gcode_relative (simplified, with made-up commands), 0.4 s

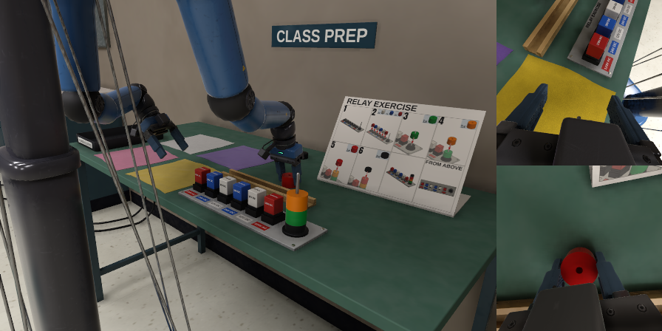R 573 -50 25, 26 2 -97, 8 -100 0, 49. L 333 243 107, 17 -65 -74, -97 -26 0, 94. Base. Camera -299 -753 436, 66 68 -31, 72 -70 1

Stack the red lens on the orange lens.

T1 G91 G1 X-4.1 Y-4.4 Z37.7 A0.0 B0.1 C-0.2 S46.3
